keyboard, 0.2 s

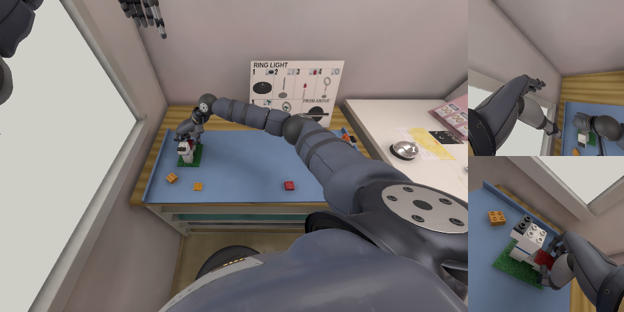R -197 521 454, -2 100 -2, -100 -1 4, 16, tips 17 24 107, 18 66 108, 6 45 63, -10 42 56, -22 42 51. L -198 118 493, 0 100 0, 56 0 -83, 96, tips 15 12 123, 21 -106 124, 4 -106 125, -13 -107 122, -28 -104 102. Head -24 53. Camera 1429, 0 80 60, 100 0 0

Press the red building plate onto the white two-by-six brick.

R> x15
